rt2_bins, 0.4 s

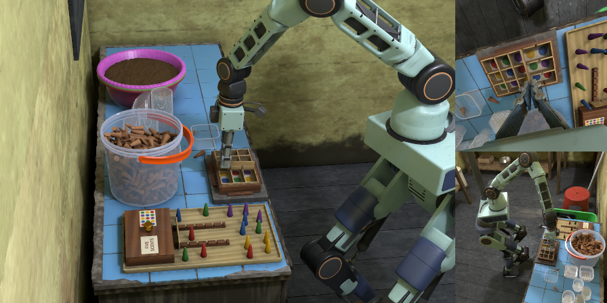R 392 -318 80, 5 -2 -100, 36 93 0, 2. Base. Camera 1174 1014 1109, -43 -72 -54, -87 49 3

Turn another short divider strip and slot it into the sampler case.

0 127 128 122 128 128 128 255 128 128 128
